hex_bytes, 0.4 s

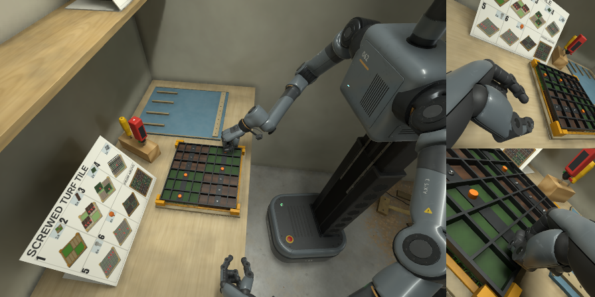R 25 833 680, -9 99 -3, -99 -10 -14, 0, tips 37 68 98, 25 46 63, 6 41 65, -13 37 59. L 39 717 161, 12 41 91, 98 -18 -5, 11, tips 17 -27 123, 25 -65 125, 6 -44 75, -13 -40 67. Base. Camera 1726, 0 77 63, 100 0 0

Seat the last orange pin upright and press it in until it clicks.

7F48205D3800800800FFF8007EA812800800800800800800800800800800800800800800800E2D800800800800800800800800800800800800802800803
